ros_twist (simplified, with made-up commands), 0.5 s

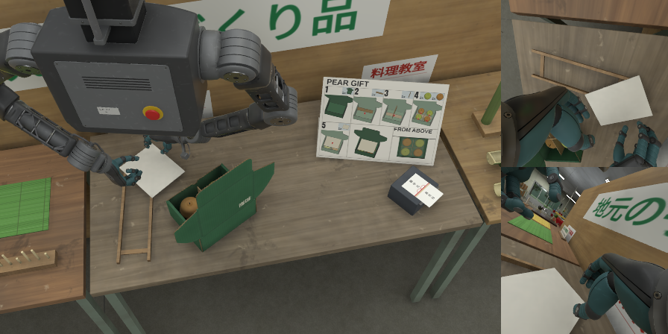R 239 104 880, 11 40 -91, 23 88 41, 40, tips 15 19 125, 24 74 126, 6 75 126, -10 40 66. L 92 125 972, 72 -56 -42, 51 2 86, 32, tips 15 -23 124, 24 -70 125, 6 -71 125, -10 -40 66. Base. Camera -849 -386 2349, 57 8 -82, 9 -100 -4

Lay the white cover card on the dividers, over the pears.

right_twist: {linear: {x: -0.001, y: 0.001, z: 0.000}, angular: {x: 0.00, y: 0.00, z: 0.00}}
right_gripper: {position: 0.041}
right_thumb: {thumb_x: 0.000, thumb_y: 0.000, thumb_z: 0.000}
right_index: {index_x: 0.000, index_y: 0.000, index_z: 0.000}
right_middle: {middle_x: 0.000, middle_y: 0.000, middle_z: 0.000}
right_ring: {ring_x: 0.000, ring_y: 0.000, ring_z: 0.000}
left_twist: {linear: {x: 0.023, y: 0.095, z: -0.127}, angular: {x: 0.79, y: 0.29, z: -0.39}}
left_gripper: {position: 0.032}
left_thumb: {thumb_x: 0.000, thumb_y: 0.000, thumb_z: 0.000}
left_index: {index_x: 0.000, index_y: 0.000, index_z: 0.000}
left_middle: {middle_x: 0.000, middle_y: 0.000, middle_z: 0.000}
left_ring: {ring_x: 0.000, ring_y: 0.000, ring_z: 0.000}
cmd_vel: {linear: {x: 0.000, y: 0.000}, angular: {z: 0.000}}
